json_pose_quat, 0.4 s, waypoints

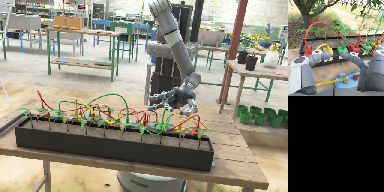R 664 288 151, 95 4 -30, 6 -100 4, 26, tips 0 -26 157, 30 122 160, 0 23 160, -30 124 158. Base. Camera 1640 535 572, -87 -36 -34, -41 91 9
{"arm": {"position": [0.664, 0.288, 0.151], "rotation": [0.001, -0.807, -0.034, -0.590], "gripper": 0.026, "thumb": [0.000, -0.026, 0.157], "index": [0.030, 0.122, 0.160], "middle": [0.000, 0.023, 0.160], "ring": [-0.030, 0.124, 0.158]}, "base": [0.000, 0.000, 0.000]}

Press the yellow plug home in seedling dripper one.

{"arm": {"position": [0.629, 0.274, 0.205], "rotation": [-0.017, -0.816, -0.062, -0.574], "gripper": 0.025, "thumb": [0.000, -0.025, 0.158], "index": [0.030, 0.124, 0.157], "ring": [-0.030, 0.126, 0.157]}}
